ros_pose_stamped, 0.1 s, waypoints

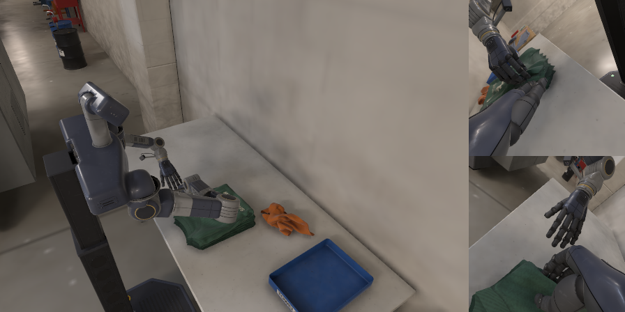R 340 110 93, 0 0 -100, 7 100 0, 25, tips 15 26 125, 22 66 125, 4 66 125, -13 66 122, -28 67 109. L 326 309 65, 0 -14 -99, 2 99 -14, 30, tips 55 -104 74, 27 -144 97, 4 -154 102, -18 -145 97, -40 -123 85. Base. Camera -64 -1020 1231, 43 69 -59, 85 -53 -1
right_pose: {position: {x: 0.3403, y: 0.1101, z: 0.0930}, orientation: {x: 0.037, y: 0.999, z: -0.001, w: 0.002}}
right_gripper: {position: 0.0247}
right_thumb: {thumb_x: 0.0151, thumb_y: 0.0265, thumb_z: 0.1247}
right_index: {index_x: 0.0216, index_y: 0.0663, index_z: 0.1254}
right_middle: {middle_x: 0.0042, middle_y: 0.0660, middle_z: 0.1254}
right_ring: {ring_x: -0.0125, ring_y: 0.0660, ring_z: 0.1218}
right_little: {little_x: -0.0275, little_y: 0.0672, little_z: 0.1092}
left_pose: {position: {x: 0.3264, y: 0.3086, z: 0.0648}, orientation: {x: -0.010, y: -0.998, z: 0.070, w: 0.001}}
left_gripper: {position: 0.0295}
left_thumb: {thumb_x: 0.0554, thumb_y: -0.1041, thumb_z: 0.0740}
left_index: {index_x: 0.0268, index_y: -0.1436, index_z: 0.0967}
left_middle: {middle_x: 0.0040, middle_y: -0.1535, middle_z: 0.1018}
left_ring: {ring_x: -0.0175, ring_y: -0.1445, ring_z: 0.0970}
left_little: {little_x: -0.0396, little_y: -0.1228, little_z: 0.0850}
base: {forward: 0.0000, left: 0.0000, turn_left: 0.000}

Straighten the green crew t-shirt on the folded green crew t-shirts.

right_pose: {position: {x: 0.3409, y: 0.1131, z: 0.0949}, orientation: {x: 0.037, y: 0.999, z: -0.004, w: 0.002}}
right_gripper: {position: 0.0373}
right_thumb: {thumb_x: 0.0151, thumb_y: 0.0175, thumb_z: 0.1247}
right_index: {index_x: 0.0206, index_y: 0.0763, index_z: 0.1254}
right_middle: {middle_x: 0.0042, middle_y: 0.0759, middle_z: 0.1253}
right_ring: {ring_x: -0.0125, ring_y: 0.0760, ring_z: 0.1218}
right_little: {little_x: -0.0275, little_y: 0.0782, little_z: 0.1092}
left_pose: {position: {x: 0.3274, y: 0.3089, z: 0.0648}, orientation: {x: -0.010, y: -0.998, z: 0.070, w: 0.001}}
left_gripper: {position: 0.0287}
left_thumb: {thumb_x: 0.0556, thumb_y: -0.1041, thumb_z: 0.0739}
left_middle: {middle_x: 0.0044, middle_y: -0.1527, middle_z: 0.1026}
left_ring: {ring_x: -0.0175, ring_y: -0.1445, ring_z: 0.0969}
left_little: {little_x: -0.0396, little_y: -0.1229, little_z: 0.0849}
base: {forward: 0.0006, left: 0.0000, turn_left: 0.000}
